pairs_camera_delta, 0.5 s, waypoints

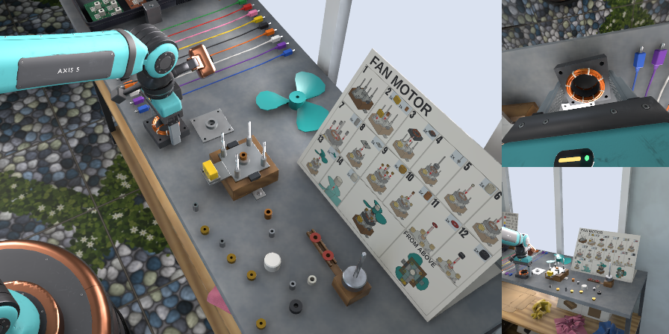R -193 -92 1175, 0 59 81, -56 -67 49, 78. Camera 926, 0 -58 -81

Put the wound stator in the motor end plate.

position x=+109 y=-25 z=-148 rotation rx=+0.3 ry=+1.7 rz=+1.7 grip=-10
